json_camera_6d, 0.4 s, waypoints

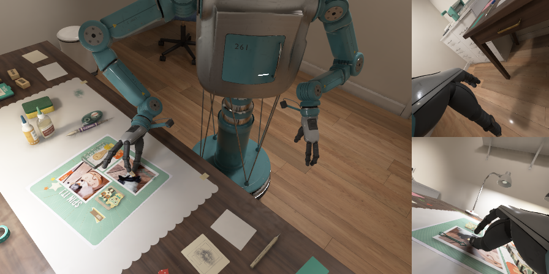R -232 95 933, -3 100 -2, -46 -3 -89, 53, tips 19 34 124, 20 58 125, 8 146 110. L 359 52 1123, -4 72 69, -19 -69 70, 96, tips 15 12 123, 21 -106 124, 4 -106 125. Camera 1498, 4 -72 -69
{"right": {"position": [-0.232, 0.095, 0.933], "rotation": [0.885, 0.019, -0.465, -0.464, -0.030, -0.885], "gripper": 0.053, "thumb": [0.019, 0.034, 0.124], "index": [0.020, 0.058, 0.125], "middle": [0.008, 0.146, 0.110]}, "left": {"position": [0.359, 0.052, 1.123], "rotation": [-0.981, 0.100, -0.166, -0.189, -0.688, 0.701], "gripper": 0.096, "thumb": [0.015, 0.012, 0.123], "index": [0.021, -0.106, 0.124], "middle": [0.004, -0.106, 0.125]}}

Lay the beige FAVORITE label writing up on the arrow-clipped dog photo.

{"right": {"position": [-0.230, 0.090, 0.932], "rotation": [0.886, 0.017, -0.464, -0.463, -0.031, -0.886], "gripper": 0.058, "thumb": [0.015, 0.010, 0.124], "index": [0.021, 0.083, 0.125], "middle": [0.004, 0.090, 0.127]}, "left": {"position": [0.359, 0.052, 1.123], "rotation": [-0.981, 0.100, -0.166, -0.189, -0.688, 0.701], "gripper": 0.096, "thumb": [0.015, 0.012, 0.123], "index": [0.021, -0.106, 0.124], "middle": [0.004, -0.106, 0.125]}}
